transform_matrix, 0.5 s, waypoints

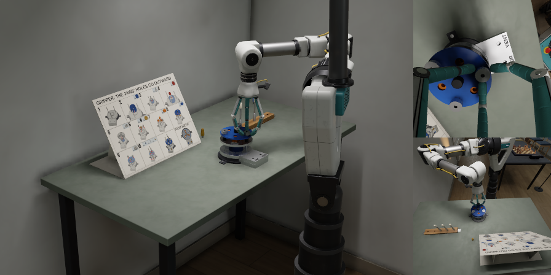R 357 -375 114, 0 0 -100, -29 96 0, 28, tips 0 -20 198, 18 11 199, -17 11 199. Base. Camera -204 1749 1043, 29 -87 -40, -95 -32 1
matrix: -0.956 -0.294 -0.002 0.357 -0.294 0.956 0.000 -0.375 0.001 0.001 -1.000 0.114; gripper: 0.028; thumb: 0.000 -0.020 0.198; index: 0.018 0.011 0.199; middle: -0.017 0.011 0.199
base: 0.000 0.000 0.000

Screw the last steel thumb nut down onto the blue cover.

matrix: -0.102 -0.995 -0.004 0.357 -0.995 0.102 0.000 -0.376 0.000 0.004 -1.000 0.113; gripper: 0.034; thumb: 0.000 -0.023 0.199; index: 0.019 0.012 0.199; middle: -0.020 0.012 0.199
